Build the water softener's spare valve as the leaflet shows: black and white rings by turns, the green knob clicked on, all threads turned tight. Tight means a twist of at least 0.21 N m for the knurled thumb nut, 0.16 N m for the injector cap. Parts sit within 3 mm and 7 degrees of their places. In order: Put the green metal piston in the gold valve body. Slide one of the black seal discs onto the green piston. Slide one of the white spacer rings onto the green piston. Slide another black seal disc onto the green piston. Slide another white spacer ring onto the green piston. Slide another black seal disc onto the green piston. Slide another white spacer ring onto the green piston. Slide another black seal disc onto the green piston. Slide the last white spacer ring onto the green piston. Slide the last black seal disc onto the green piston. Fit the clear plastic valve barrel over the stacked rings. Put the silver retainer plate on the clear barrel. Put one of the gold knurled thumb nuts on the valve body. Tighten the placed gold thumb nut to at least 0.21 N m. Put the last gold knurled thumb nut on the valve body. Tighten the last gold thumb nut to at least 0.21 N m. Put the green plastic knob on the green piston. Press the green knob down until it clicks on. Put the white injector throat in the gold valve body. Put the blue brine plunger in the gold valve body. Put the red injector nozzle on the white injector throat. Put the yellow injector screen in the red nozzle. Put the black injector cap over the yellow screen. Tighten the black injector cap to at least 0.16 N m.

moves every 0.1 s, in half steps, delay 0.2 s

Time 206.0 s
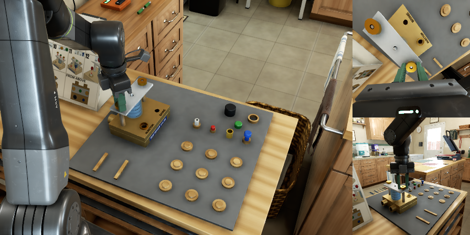C545 R458680442500600500527500404027e440552383

R499500498500602500500
R500500500500602500500
R500500500500602500500
R500500500500602500500
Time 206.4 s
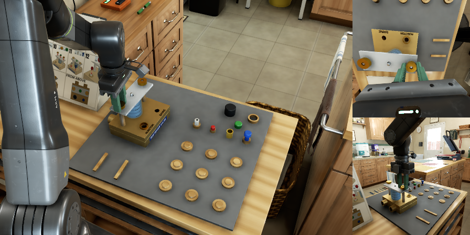C545 R458680442500600500443500418027e440552383

R500500500500604500500
R500500500500604500500
R500500500500602500500
R500500500500602500500
